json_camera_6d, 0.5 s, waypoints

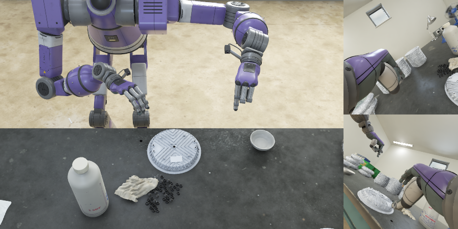R -104 -19 1199, 52 86 -1, 34 -22 -91, 62, tips 15 8 124, 21 85 125, 4 86 125, -12 86 122. L 199 -24 1052, -15 95 27, 20 -23 95, 0, tips 21 -44 80, 18 -48 125, 6 -44 74, -10 -40 67. Camera 1003, 1 -65 -76
{"right": {"position": [-0.104, -0.019, 1.199], "rotation": [0.785, -0.470, 0.405, 0.342, -0.216, -0.914], "gripper": 0.062, "thumb": [0.015, 0.008, 0.124], "index": [0.021, 0.085, 0.125], "middle": [0.004, 0.086, 0.125], "ring": [-0.012, 0.086, 0.122]}, "left": {"position": [0.199, -0.024, 1.052], "rotation": [-0.968, -0.197, 0.156, 0.201, -0.233, 0.951], "gripper": 0.000, "thumb": [0.021, -0.044, 0.080], "index": [0.018, -0.048, 0.125], "middle": [0.006, -0.044, 0.074], "ring": [-0.010, -0.040, 0.067]}}

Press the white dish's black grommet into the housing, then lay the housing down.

{"done": true}
